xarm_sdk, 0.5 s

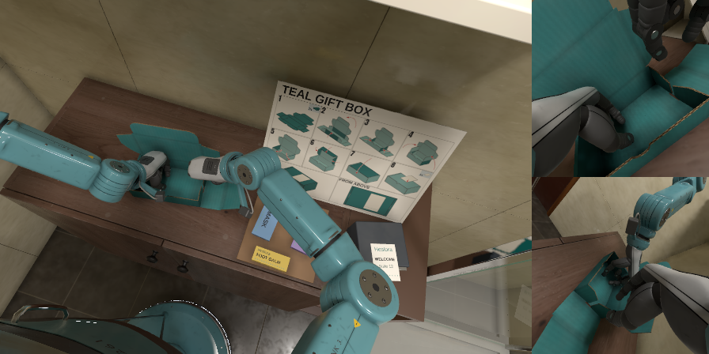R 503 -26 96, 27 12 -95, -10 99 10, 13, tips 15 27 124, 15 66 125, 6 43 73. L 493 98 16, 0 -11 -99, -99 -12 2, 11, tips 15 -28 124, 15 -65 125, 7 -44 74. Base. Camera 211 -199 797, 43 5 -90, 28 -96 8
right.set_servo_cartesian([503.3, -26.4, 95.7, 174.0, 16.5, -176.2])
right.set_gripper_position(114)
right.move_thumb(15.2, 27.1, 124.2)
right.move_index(14.9, 66.4, 125.0)
right.move_middle(6.3, 43.5, 72.5)
left.set_servo_cartesian([493.1, 98.2, 16.1, 179.1, -6.2, -83.0])
left.set_gripper_position(99)
left.move_thumb(14.8, -28.1, 124.3)
left.move_index(15.4, -64.6, 124.8)
left.move_middle(6.6, -44.0, 74.3)
base.move(0.0, 0.0, 0.0)

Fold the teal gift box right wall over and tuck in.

right.set_servo_cartesian([507.8, -88.0, 88.0, 157.8, 4.1, -185.0])
right.move_thumb(15.1, 27.2, 124.3)
right.move_index(14.7, 66.2, 124.9)
right.move_middle(6.3, 43.5, 74.6)
left.set_servo_cartesian([492.3, 98.9, 7.0, 178.5, -5.9, -82.9])
left.set_gripper_position(176)
left.move_thumb(15.9, -25.9, 125.1)
left.move_index(14.4, -76.6, 126.8)
left.move_middle(6.6, -43.9, 74.3)
